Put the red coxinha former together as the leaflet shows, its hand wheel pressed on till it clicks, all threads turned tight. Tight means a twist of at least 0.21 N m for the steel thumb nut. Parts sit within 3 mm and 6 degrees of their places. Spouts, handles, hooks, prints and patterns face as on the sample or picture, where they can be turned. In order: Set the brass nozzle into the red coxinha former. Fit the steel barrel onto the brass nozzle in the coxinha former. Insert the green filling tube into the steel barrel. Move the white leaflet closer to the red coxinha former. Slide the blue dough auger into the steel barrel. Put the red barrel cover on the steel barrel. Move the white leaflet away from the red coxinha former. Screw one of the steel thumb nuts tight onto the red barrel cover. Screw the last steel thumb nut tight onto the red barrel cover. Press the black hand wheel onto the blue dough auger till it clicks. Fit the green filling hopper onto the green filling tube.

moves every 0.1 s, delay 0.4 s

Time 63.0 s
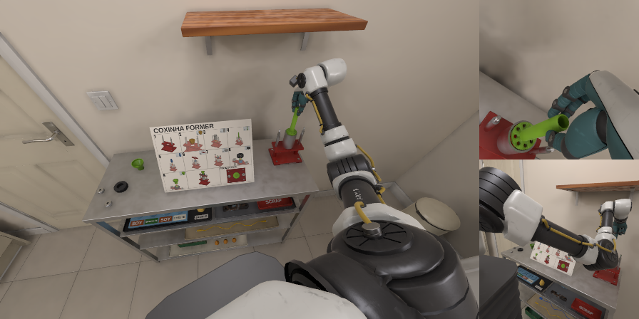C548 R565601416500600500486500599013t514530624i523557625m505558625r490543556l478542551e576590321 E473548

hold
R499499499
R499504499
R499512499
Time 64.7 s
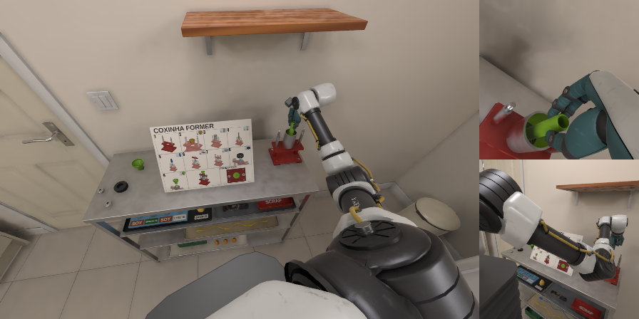C548 R565619417500600501486499599013t514530624i523557625m505558625r490543556l478542551e577596316 E473548

R499498499t501500500i500500501m500499500
Rt500498500i500502500m500502500
R499497499t500496500i499504500m500504500
R499488498t500491500i500513499m500513500r500499502l500499501
R499477498t501490499i500515499m500514499r501497503l501498505
R497468499t501496500i501510500m501510500r500498506l500499503
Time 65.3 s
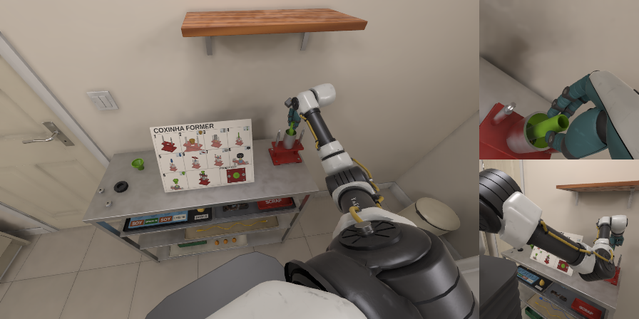C548 R565619417500600501486499599015t514528625i524558626m505558625r490543556l478542551e576596317 E473548

R494466499r500499504l501498506
R485471500r500500503
R474477501500499500500r500500502
R461483502r500500502l500500502
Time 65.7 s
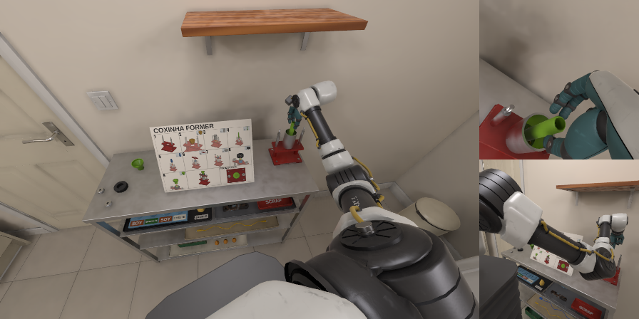C548 R565614416500600500486500599037t514519624i523571625m505571625r490541559l478540554e576594318 E473548

R452485503500498500500t500501500r500500502
R445486503r500500502
R444485503499499499500r500500502
R444485503499499499500
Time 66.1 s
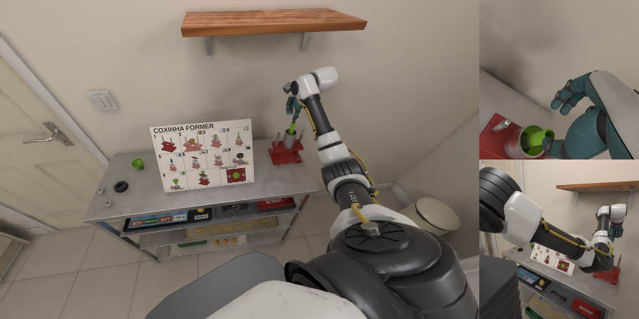C548 R558604417499600500486499599037t515521625i524573626m506573625r490540563l479539558e568593323 E473548

R445485503499498499500
R449487503
R455487502500499500500
R465490501500499500500
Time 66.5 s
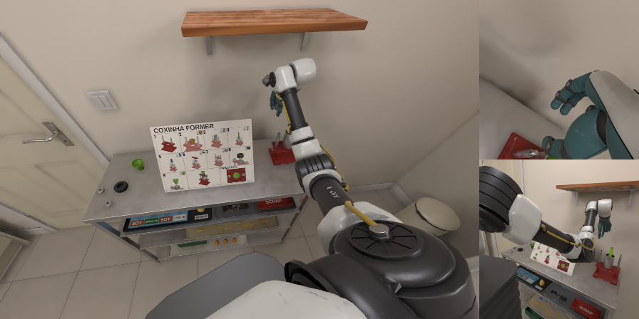C548 R538599419500600500484500599037t515521625i524573626m506573625r490540565l478539559e547593329 E473548

R475492500
R486495499
hold
hold
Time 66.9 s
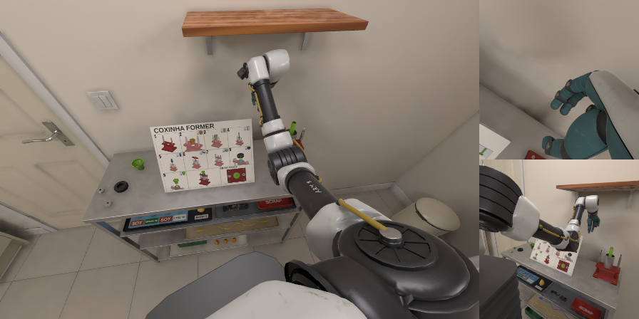C548 R519595421500600499482501598037t515521625i524573626m506573625r490540566l478539559e531588331 E473548

hold
hold
hold
B501506496
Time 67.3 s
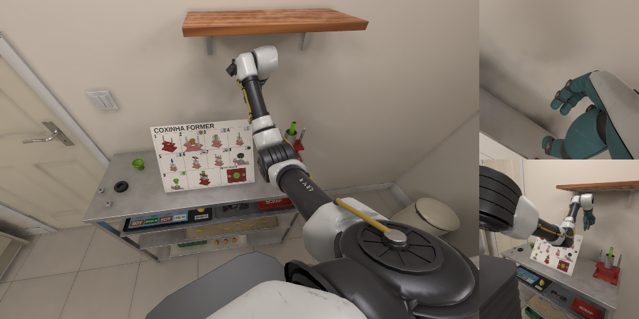C548 R515594421501600499482501598037t515521625i524573626m506573625r490540566l478539559e528587331 E473548

B503516489
B506529481
B508540474
B510551468
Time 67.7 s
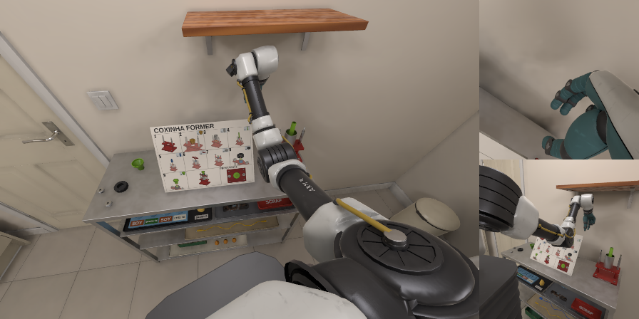C548 R514594421500600499482501598037t515521625i524573626m506573625r490540566l478539559e528587331 E473548

B512558463
B514563459
B515566457
B515567457
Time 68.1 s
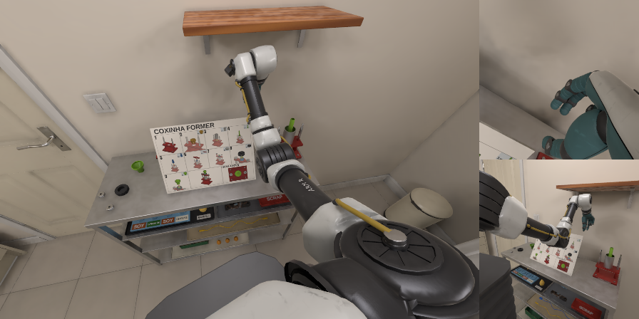C548 R513594421500600499482501598037t515521625i524573626m506573625r490540566l478539559e526587331 E473548

B514566457
B513561460
B512556463
B510547469
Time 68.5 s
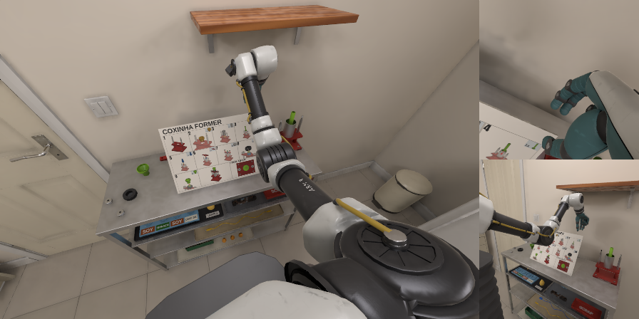C548 R514594421500600499482501598037t515521625i524573626m506573625r490540566l478539559e528587332 E473548

R502499500 B508538475
B505527482
B503515490
hold
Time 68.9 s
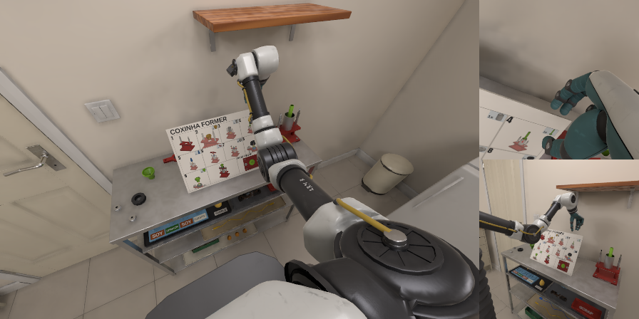C548 R515593422501600499482501598037t515521625i524573626m506573625r490540566l478539559e531587332 E473548

hold
hold
hold
hold
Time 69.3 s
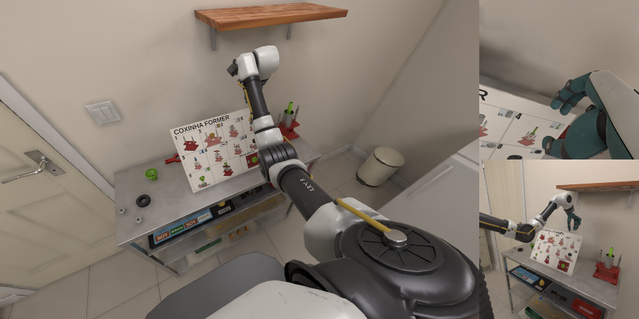C548 R516594421501600499482501598037t515521625i524573626m506573625r490540566l478539559e531587332 E473548

hold
hold
hold
hold
